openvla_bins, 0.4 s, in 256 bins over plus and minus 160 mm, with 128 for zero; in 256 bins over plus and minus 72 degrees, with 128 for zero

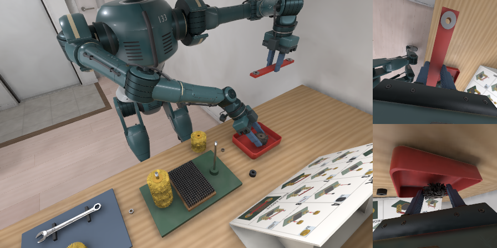R 278 52 723, 67 71 23, 41 -61 68, 56. L 341 -225 744, 6 74 67, 53 55 -65, 28. Base. Camera 571, -6 -75 -66

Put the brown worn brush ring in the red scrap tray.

128 136 135 128 128 128 107 128 128 128 128 128 128 1 128 128 128
